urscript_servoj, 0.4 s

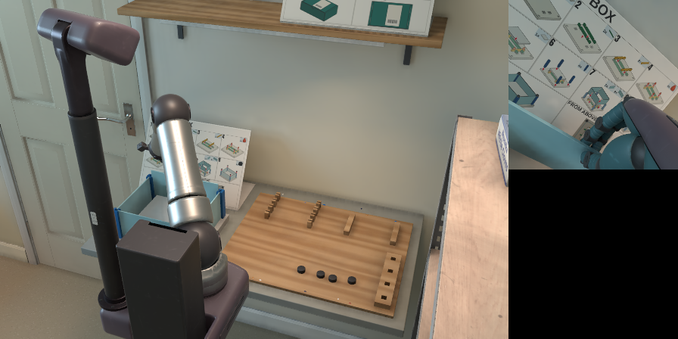R joints -36 54 3 79 -69 32 97, 624 332 157, 10 -2 -100, 99 -8 10, 0, tips 15 39 124, 24 52 126, 7 53 125, -10 43 56, -22 42 51. Torso joints 787. Base. Camera -816 -474 1202, 80 30 -53, 35 -94 -1
servoj([-0.6262, 0.9358, 0.0455, 1.3782, -1.1971, 0.5518, 1.7005])
rq_move(255)
set_thumb([0.015, 0.039, 0.124])
set_index([0.024, 0.052, 0.126])
set_middle([0.007, 0.053, 0.125])
set_ring([-0.010, 0.043, 0.056])
set_little([-0.022, 0.042, 0.051])
set_torso([0.787])
set_base([0.000, 0.000, 0.0000])

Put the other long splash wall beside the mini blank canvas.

servoj([-0.6536, 0.9916, 0.0025, 1.3688, -1.2345, 0.5135, 1.7744])
rq_move(254)
set_thumb([0.018, 0.055, 0.118])
set_index([0.022, 0.044, 0.122])
set_middle([0.006, 0.047, 0.122])
set_ring([-0.011, 0.043, 0.056])
